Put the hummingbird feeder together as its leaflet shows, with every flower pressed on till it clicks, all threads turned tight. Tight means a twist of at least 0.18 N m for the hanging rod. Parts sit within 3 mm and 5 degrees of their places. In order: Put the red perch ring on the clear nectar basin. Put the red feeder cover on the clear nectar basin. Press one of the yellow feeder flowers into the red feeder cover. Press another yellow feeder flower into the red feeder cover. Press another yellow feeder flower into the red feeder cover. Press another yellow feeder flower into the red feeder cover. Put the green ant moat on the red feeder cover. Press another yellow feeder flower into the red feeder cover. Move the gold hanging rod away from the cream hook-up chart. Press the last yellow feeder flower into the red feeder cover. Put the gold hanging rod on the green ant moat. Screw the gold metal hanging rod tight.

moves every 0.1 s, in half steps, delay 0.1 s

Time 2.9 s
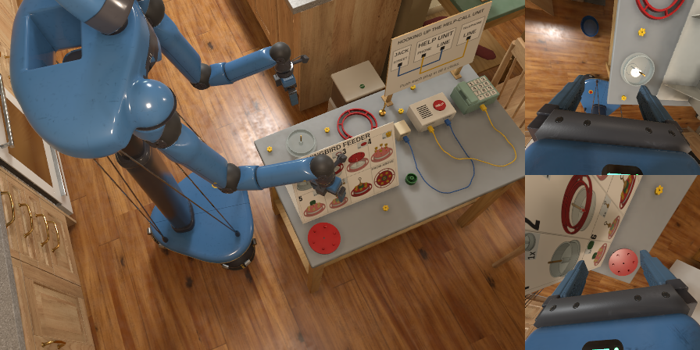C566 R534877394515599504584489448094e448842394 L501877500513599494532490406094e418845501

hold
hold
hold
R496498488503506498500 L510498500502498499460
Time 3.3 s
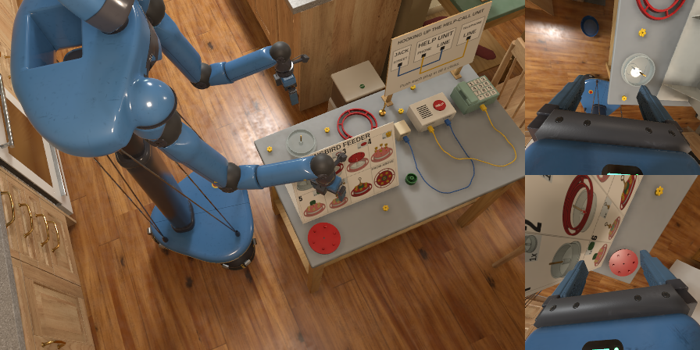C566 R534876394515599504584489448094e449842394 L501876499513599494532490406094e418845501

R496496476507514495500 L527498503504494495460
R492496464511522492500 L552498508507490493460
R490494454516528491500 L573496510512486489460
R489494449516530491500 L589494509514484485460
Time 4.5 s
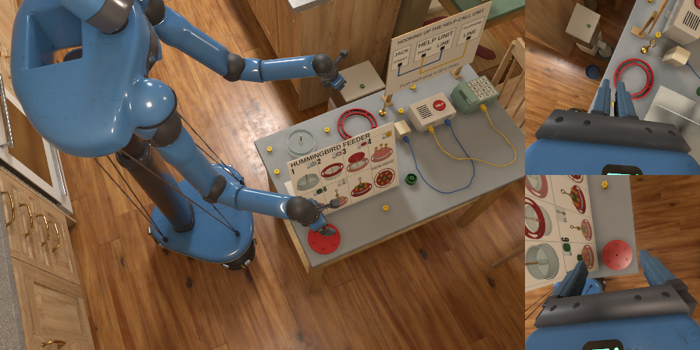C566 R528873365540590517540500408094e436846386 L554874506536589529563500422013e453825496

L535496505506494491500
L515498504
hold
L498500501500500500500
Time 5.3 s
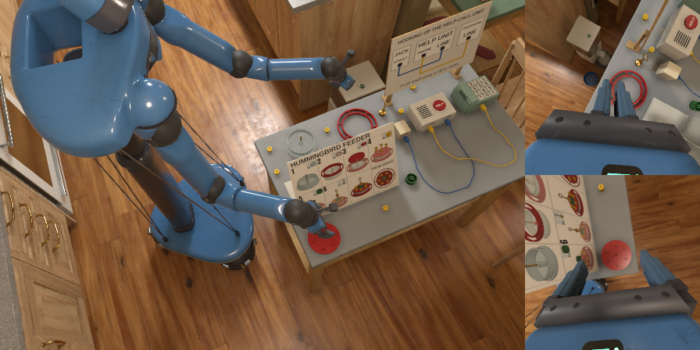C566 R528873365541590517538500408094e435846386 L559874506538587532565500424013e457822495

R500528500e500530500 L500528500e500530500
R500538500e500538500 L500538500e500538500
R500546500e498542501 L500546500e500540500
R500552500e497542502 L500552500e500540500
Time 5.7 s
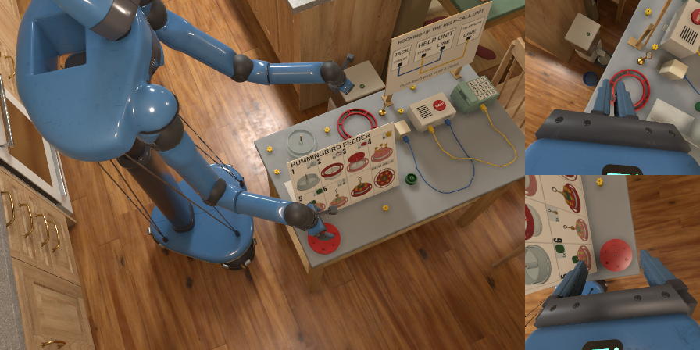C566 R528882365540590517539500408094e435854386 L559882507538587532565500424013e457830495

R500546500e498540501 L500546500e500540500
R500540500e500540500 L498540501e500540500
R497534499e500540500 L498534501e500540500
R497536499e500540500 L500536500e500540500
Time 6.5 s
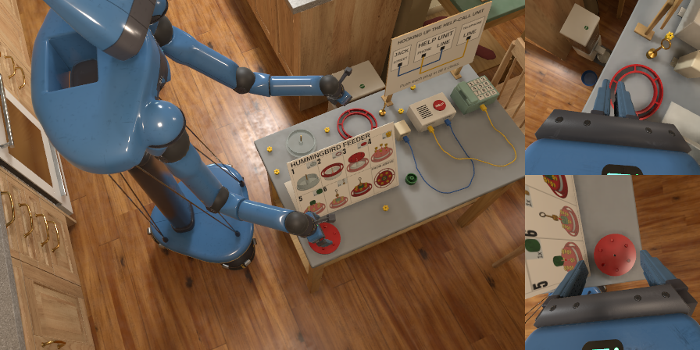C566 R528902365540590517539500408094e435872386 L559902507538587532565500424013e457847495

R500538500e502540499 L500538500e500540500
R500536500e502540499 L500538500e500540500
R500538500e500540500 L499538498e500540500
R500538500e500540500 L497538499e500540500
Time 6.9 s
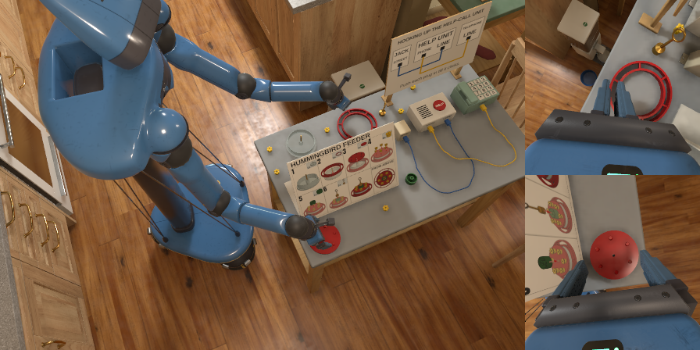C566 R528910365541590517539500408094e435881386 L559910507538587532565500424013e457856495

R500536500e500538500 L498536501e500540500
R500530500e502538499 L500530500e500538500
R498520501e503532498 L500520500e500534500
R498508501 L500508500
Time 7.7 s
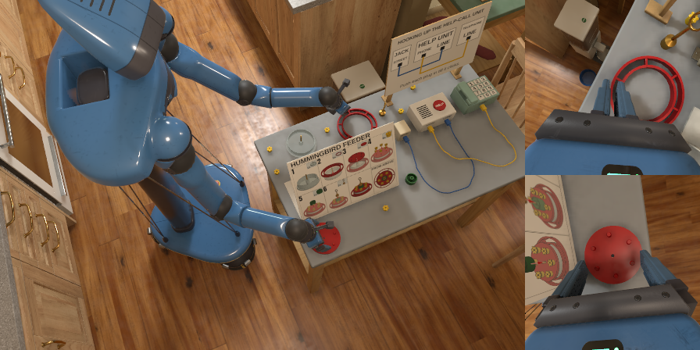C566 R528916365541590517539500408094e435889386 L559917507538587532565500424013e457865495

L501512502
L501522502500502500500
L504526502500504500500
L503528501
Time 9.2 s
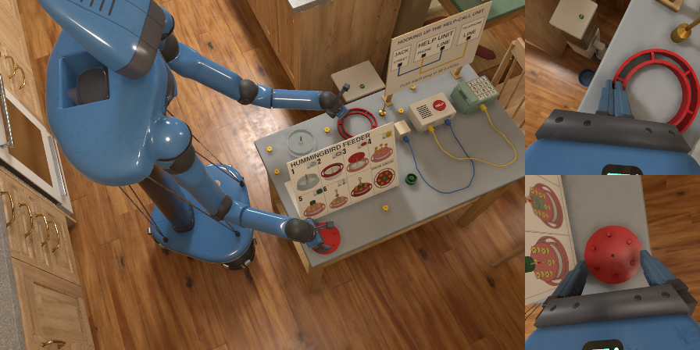C566 R528916365540590517539500408094e435889386 L560925507539587532563500423004e458864495

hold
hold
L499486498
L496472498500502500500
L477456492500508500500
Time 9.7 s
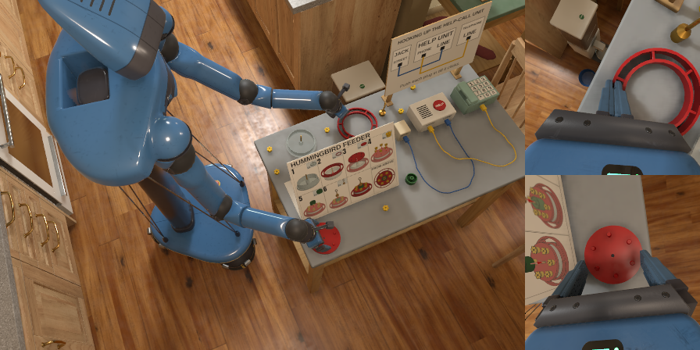C566 R528916365540590517539500408094e435889386 L559922507539587532563500422005e457865495

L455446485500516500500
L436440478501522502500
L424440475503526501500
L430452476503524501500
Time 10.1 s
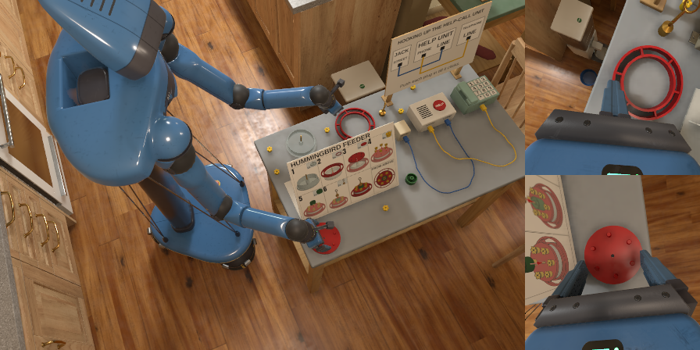C566 R528916365540590517539500408094e435889386 L549911503543586527552501415000e443877495

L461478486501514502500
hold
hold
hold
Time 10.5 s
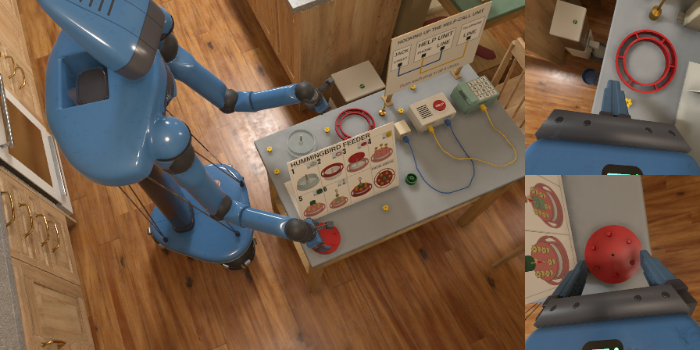C566 R528916365540590517539500408094e435889386 L542907501545586524544501410000e439879495

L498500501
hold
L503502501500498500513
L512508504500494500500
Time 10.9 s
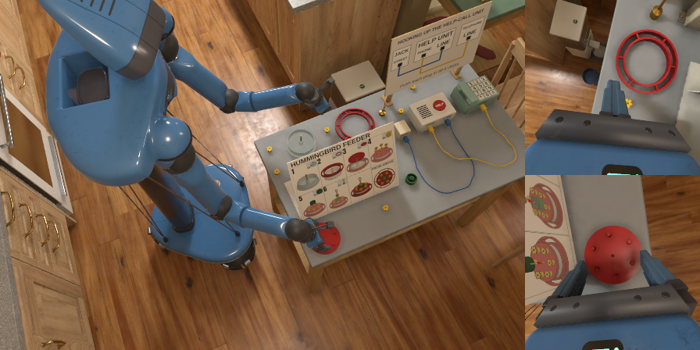C566 R528916365541590517539500408094e435889386 L541907501544586524545502411000e440879495

L524516510500486500500
L537524515499478498500
L546532517497474499500
L547534519497472499500
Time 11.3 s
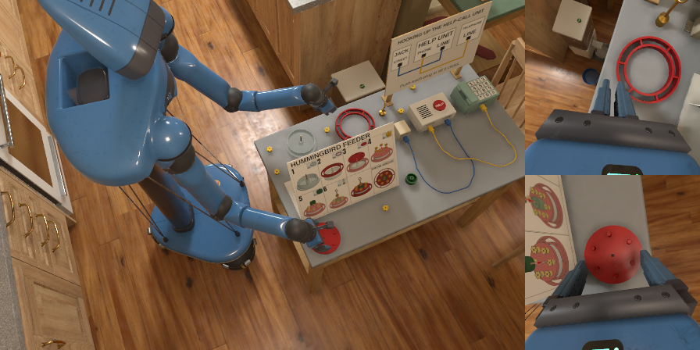C566 R528916365541590517538500408094e435889386 L549912504540587529558501418013e447874495

L540528516499476498500
L528518509500484500500
L515508504500492500500
hold
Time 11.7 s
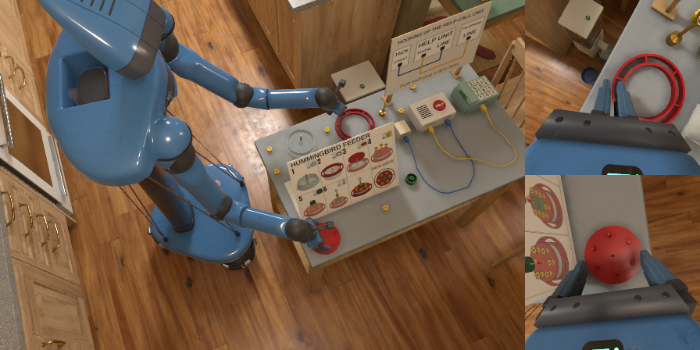C566 R528917365540590517539500408094e435889386 L556917506536587534568501427013e455867494

hold
L500500500
hold
hold
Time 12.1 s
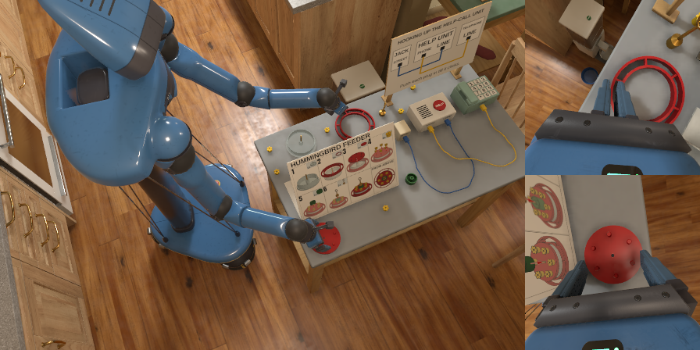C566 R528916365541590517539500408094e435889386 L556917506536587534568500427013e455867494

L500508500
L500518500
L500526500499498498500
L500528500
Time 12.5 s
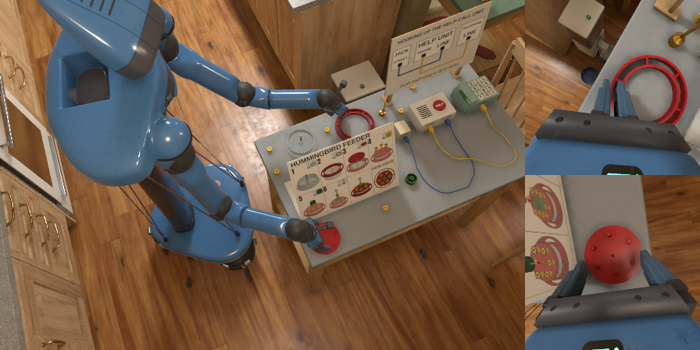C566 R528916365541590517539500408094e435889386 L556920506536587534568500427013e455866494

L497524499
L499518498
L500510500
L500502500
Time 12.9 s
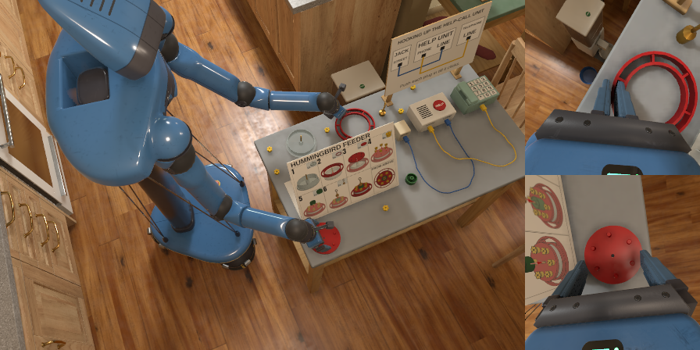C566 R528916365541590517539500408094e435889386 L556925506536587534569500427013e456866494

hold
L500500500500500500487
hold
hold
hold
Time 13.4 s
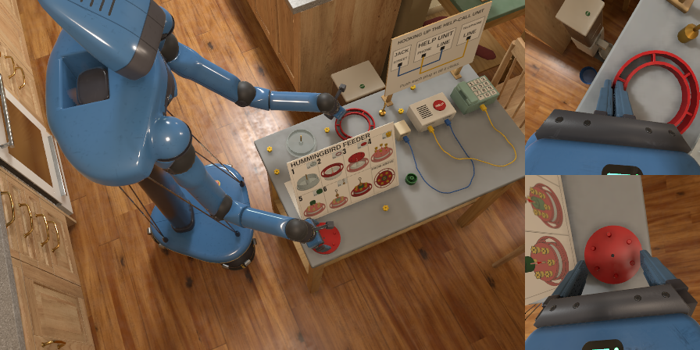C566 R528916365540590517539500408094e435889386 L556925506536587534569500427004e456866494

hold
hold
L497486499
L494472499500502500500
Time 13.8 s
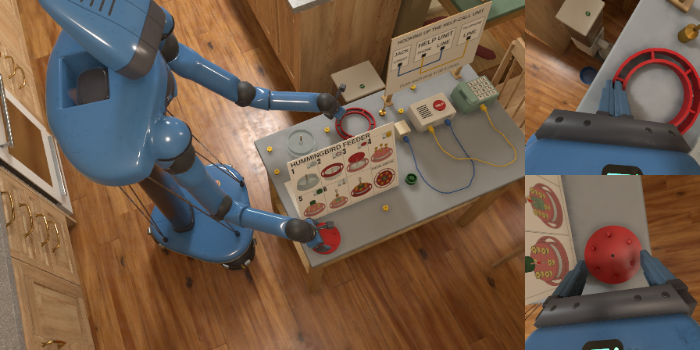C566 R528917365540590517539500408094e435889386 L556923506537587534569500427003e455867494

L480458492500510500500
L458444485500518500500
L440438481503524501500
L430438476503530501500
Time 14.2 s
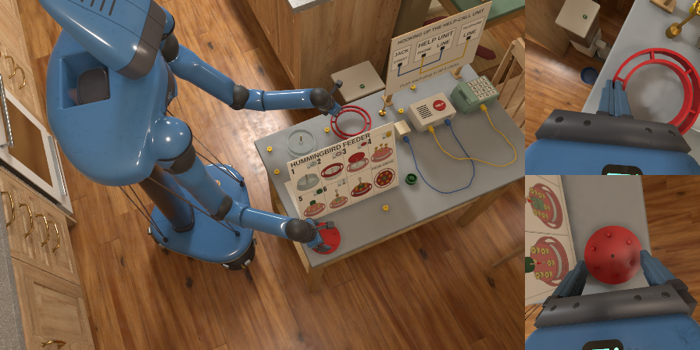C566 R528916365540590517539500408094e435889386 L546911503542586529556500417003e445875495

L423446473501532502500
L420456473501532502500
L419468471501534502500
L419480471501534502500
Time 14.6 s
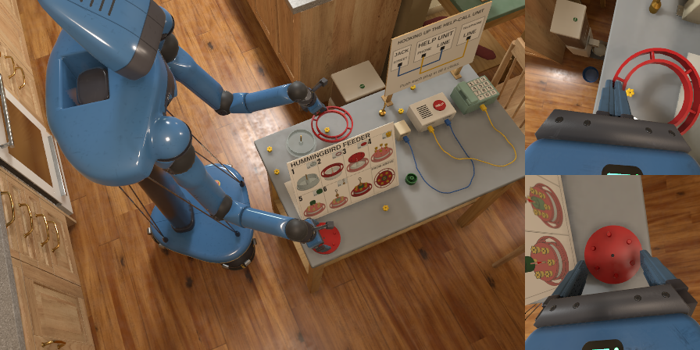C566 R528916365540590517539500408094e435889386 L530902497547586519537501407003e430884496

L422492472503532501500
L428502474503530501500
L440506481501526502500
L455506485498520501500
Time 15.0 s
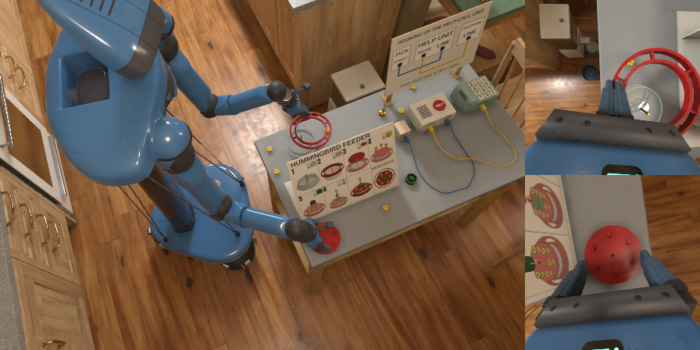C566 R528916365541590517539500408094e435889386 L513902491550586509513503401003e416889497

L470504489498512501500
L481502494500506500500
L491502497500504500500
hold
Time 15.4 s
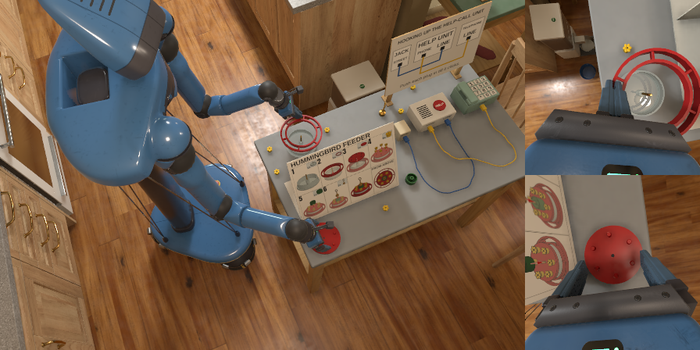C566 R528916365541590517539500408094e435889386 L510903490550586506508502400003e411890498

hold
L500510500
L499522498501498502500
L497538499503496501500
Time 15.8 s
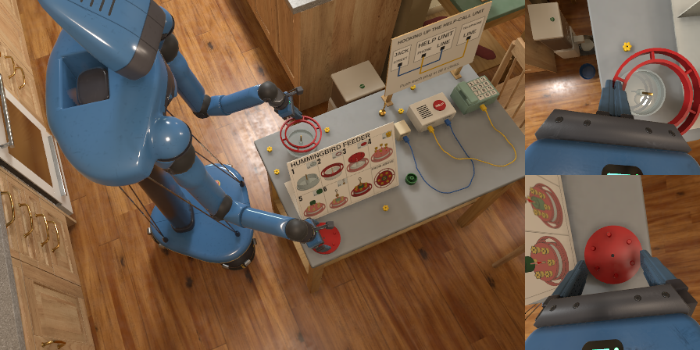C566 R528916365540590517539500408094e435889386 L510906490550586507509503400003e410890498

L497550499502494499500
L497542499
L497528499500498500500
L497518499
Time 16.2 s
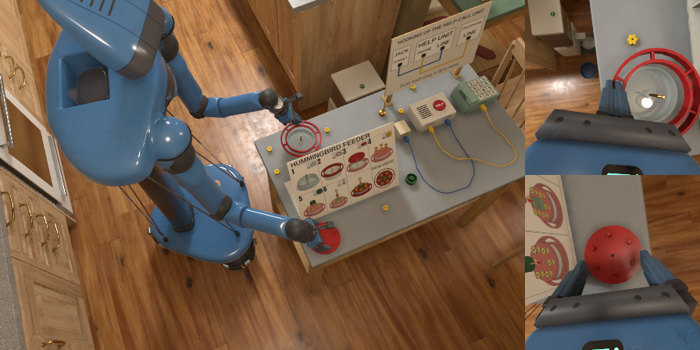C566 R528916365541590517539500408094e435889386 L509915490550586509512504401003e406891498

L500510500
L500508500
L498508501
L500510500
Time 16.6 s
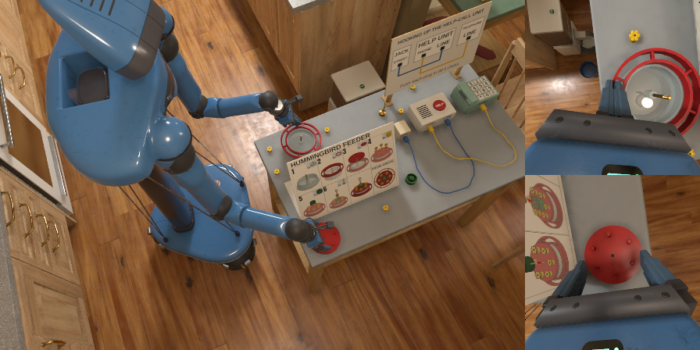C566 R528916365540590517539500408094e435889386 L509917490550586509512504401003e406891498

L500510500
L500506500
hold
hold
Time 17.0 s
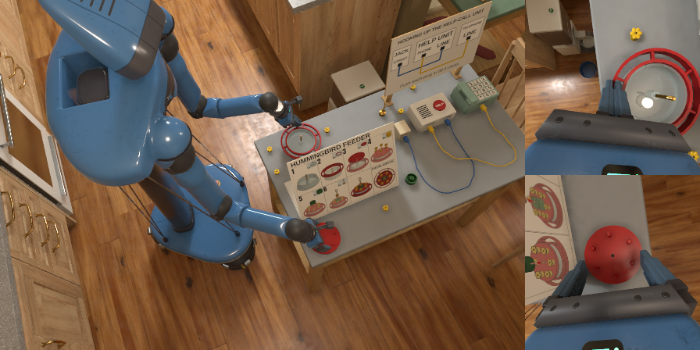C566 R528916365541590517539500408094e435889386 L509918490550586509512504401003e405891498

hold
R500508500 L499506498
R500518500 L499516498
R500524500 L498520501
R500526500 L500518500
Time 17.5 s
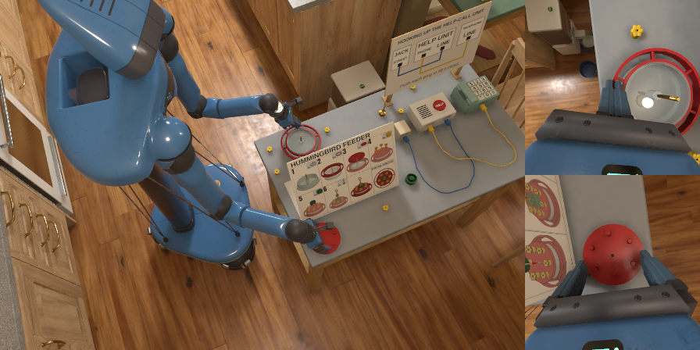C566 R528920365540590517539500408094e434890386 L509921490550586509512504401003e404891499

R500522500 L500512500
R500516500 L500508500
R500510500
hold
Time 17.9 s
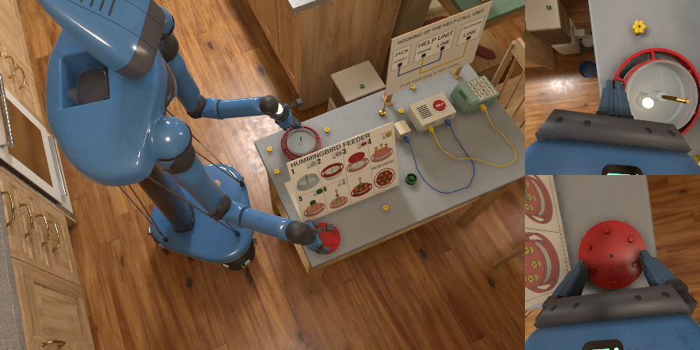C566 R528924365541590517539500408094e433890387 L509923490550586509512504401003e404892499

hold
R500500500500500500460 L500500500500500500510
R500500500500500500460 L500500500500500500506
R500500500500500500460
hold
R498500501500500500490
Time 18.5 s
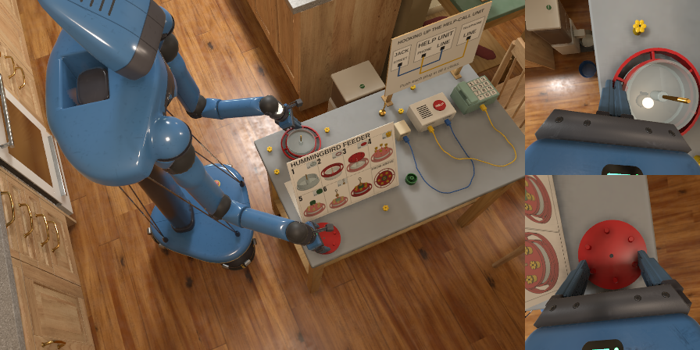C566 R528924365541590517538500408085e433890387 L509923490550586509512504401010e404892499

R498500501500500500490
R500500500500500500490
hold
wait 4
R500486500 L500488500
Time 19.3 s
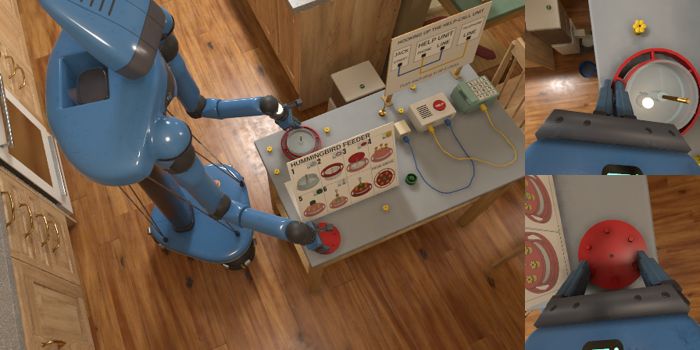C566 R528924365541590517538500408085e433890387 L509923490550586509512504401009e404892499

R497470499 L499472503500498500500
R482450491500498500500 L500450514500494500500
R461438483500496500500 L503436532498490501529
R435460470501494502500 L509446562497482502500
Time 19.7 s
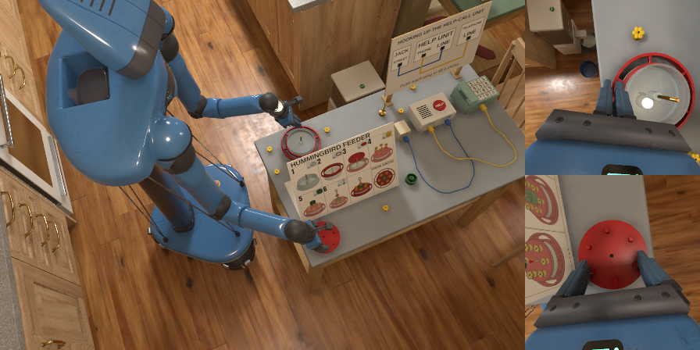C566 R525916363541590517539500408085e433890386 L510915492549586510515504401009e407891498

R412492461501492502500 L513464586495472503500
R403512462500490500500 L512478591495470503500
R401522474500486500500 L511484582497472502500
R408522498500476500500 L508488560498480501500
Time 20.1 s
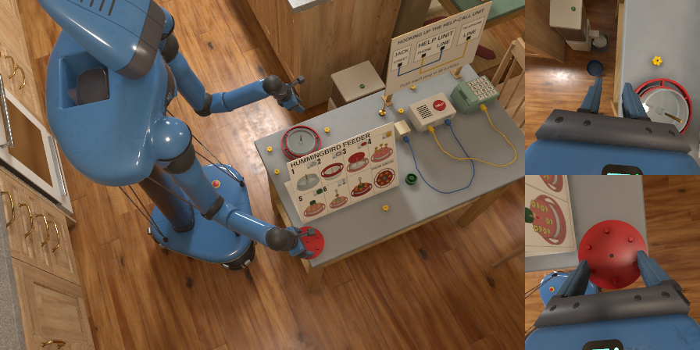C566 R503915355539590521547500412085e422892389 L513907512544588517536500407038e414890501

R419520524500468500500 L505494538499488503500
R436516545499464503500 L503498518
R453510559501464502500 L501500504500498500500
R465508568500464500500
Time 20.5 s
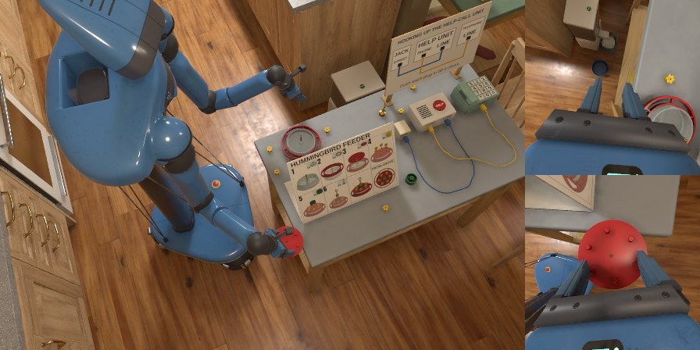C566 R490918362533590528566500424085e413892396 L513907517542589519541500409038e416889502

R470506572500462500500
R473504573501462502500
R475504573503464501500
R477504572502464499500
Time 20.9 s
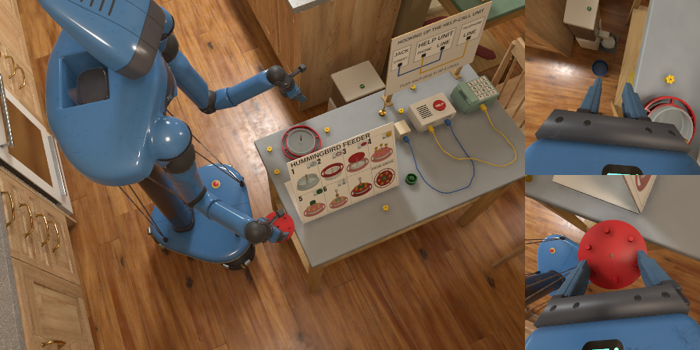C566 R483920380522590538586500449085e407892400 L513907517542589519541500409038e416889502

R477504572500462500500
R474504574500462500500
R472502575502464499500
R468498583503470501500
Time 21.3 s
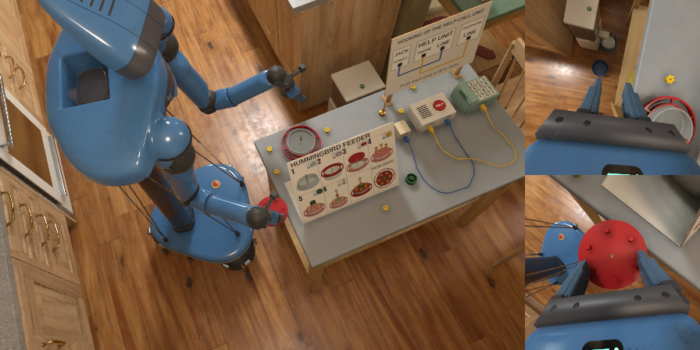C566 R478920395512590541596500472085e400891401 L513907517542589519541500409038e416889502

R462494592503476501500
R460486596
R460476596502504499500
R466468594502518499500
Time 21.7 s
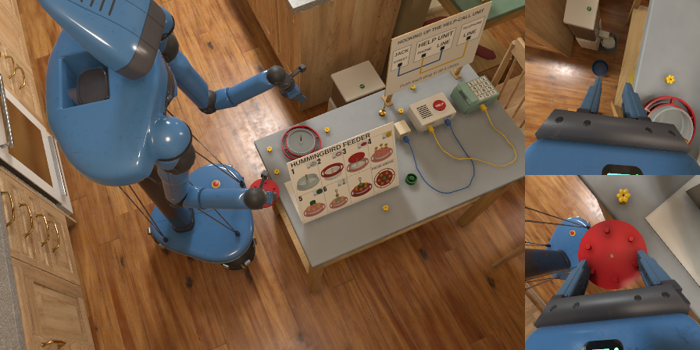C566 R470919415506590543599500486085e388888396 L513907517542589519541500409038e416889502

R477462594503526501500
R510462588503528501500 L500498500
R544462584502528499500
R568462577503524501500
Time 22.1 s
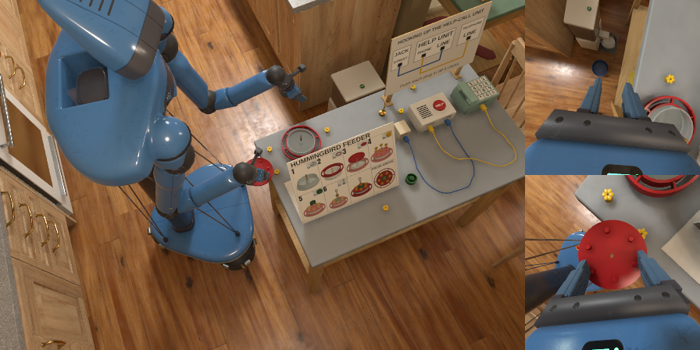C566 R470910437516590540594499465085e393889387 L513906517543588519541500409038e416889502

R581466568503520501500
R585468563500520500500
R584466561500518500500
R583466559502518499500
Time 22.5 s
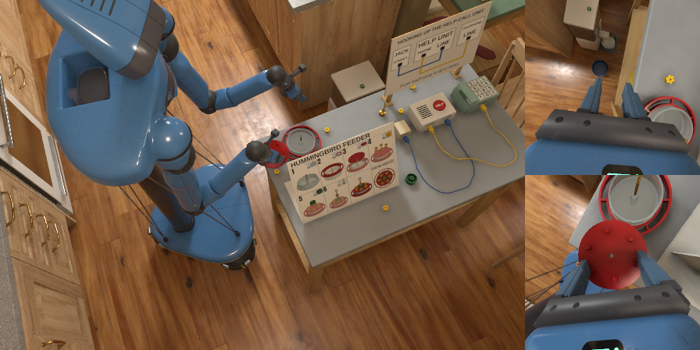C566 R488903452521590538588500452085e417892397 L513906517542589519541500409038e416889502

R583468559502518499500
R578474556501516497500
R566484546499514498500
R547508533500510500500
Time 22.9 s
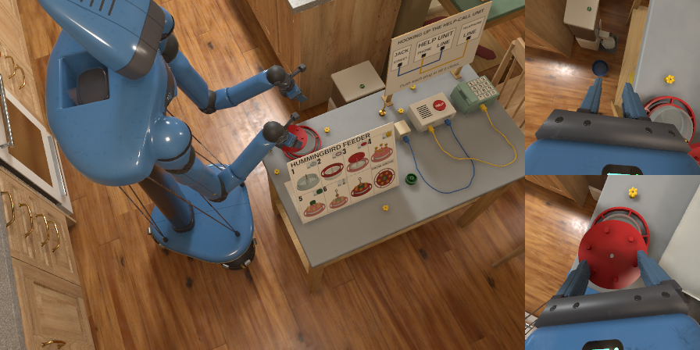C566 R505897464526590535581500442085e434889408 L513906517542589519541500409038e416889502

R528526519502506499500
R511526509502504499500
R503520501
R499510498
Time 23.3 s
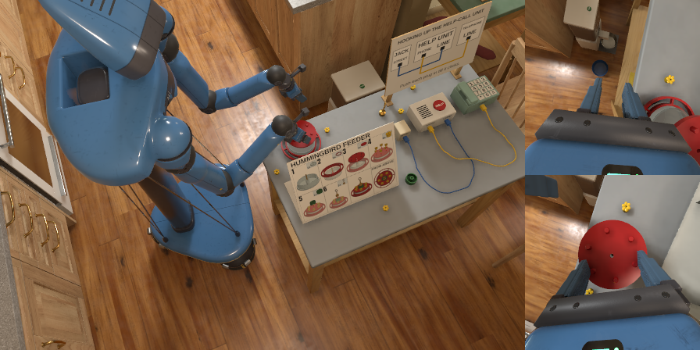C566 R509902467527590535579500439085e435889409 L513906517542589519541500409038e416889502

hold
hold
R501500502
R502502503
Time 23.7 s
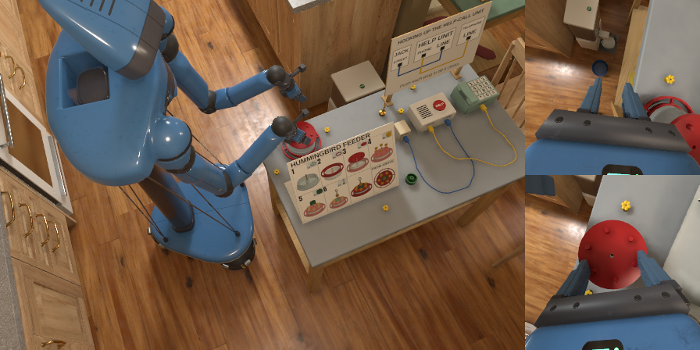C566 R509903467527590535579500439085e435889409 L513906517542589519541500409038e416889502

R501506502
R500510500
R500512500
R500510500
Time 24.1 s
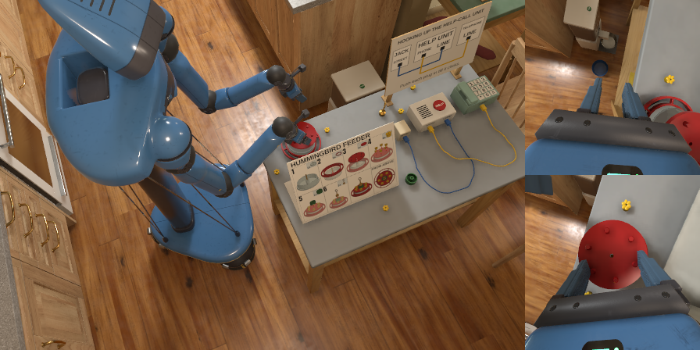C566 R510905468527590535579500439085e434889408 L513906517542589519541500409038e416889502

R500506500
hold
hold
R497506499
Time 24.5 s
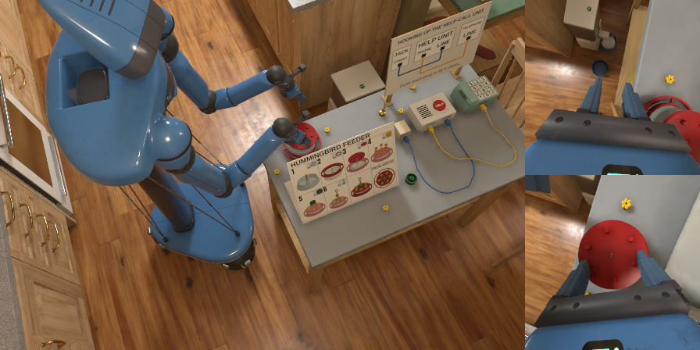C566 R510906468527590535579500439085e434889408 L513906517542589519541500409038e416889502

R497516499
R500526500
R500532500
R500528500
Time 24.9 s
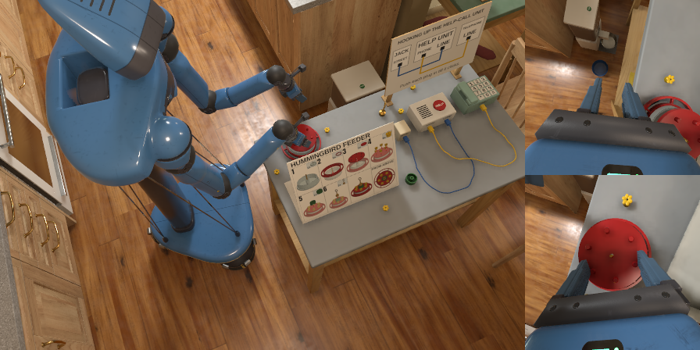C566 R509912468527590535579500439085e432890407 L513906517542589519541500409038e416889502

R500518500
R500512500
R500508500500500500510
R500504500
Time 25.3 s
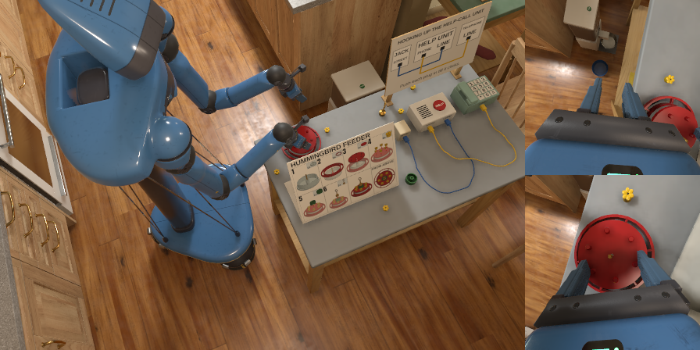C566 R510915468527590535579500439085e431890406 L513906517542589519541500409038e416889502

hold
hold
hold
hold
R500488500
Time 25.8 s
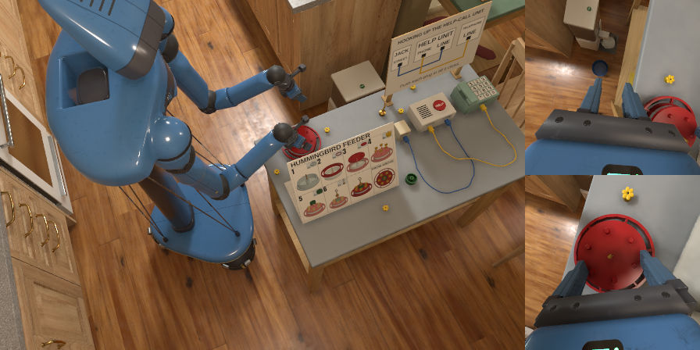C566 R510915467527590535579500439094e431890406 L513906517542589519541500409038e416889502

R498470501502500499460
R497442509505500497460
R495418518510498493460
R493402525516498489500
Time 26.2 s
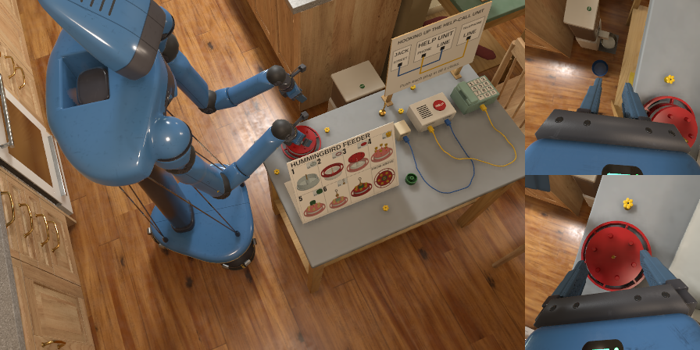C566 R509900470530587540580500439090e433889408 L513906517542589519541500409038e416889502

R493396529519498485500
R497394524520498484460
R503390515521498485470 L502500499
R513392498521498485500 L507502493
